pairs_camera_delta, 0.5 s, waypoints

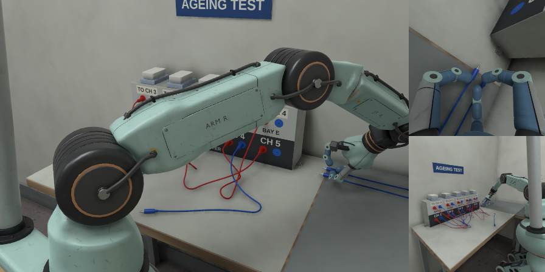R 365 98 969, -37 51 77, 41 -66 63, 20, tips 0 -18 132, 15 9 131, -15 9 131. Base. Camera 546, -3 -90 -43

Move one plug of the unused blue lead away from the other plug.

position x=+7 y=+24 z=+18 rotation rx=+0.0 ry=-1.8 rz=-0.9 grip=+1 thumb thumb_x=+0 thumb_y=+0 thumb_z=+1 index index_x=+1 index_y=+1 index_z=+2 middle middle_x=-1 middle_y=+1 middle_z=+1 | base forward=+0 left=+0 turn_left=+0.0
